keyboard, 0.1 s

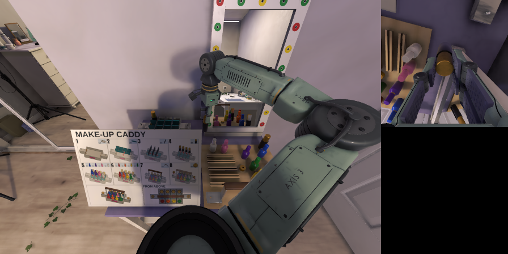R 77 392 471, 0 100 -1, -24 1 97, 23. Base. Camera 554, 0 70 72, 100 0 0

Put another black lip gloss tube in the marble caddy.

> a22 r1 w9 x5
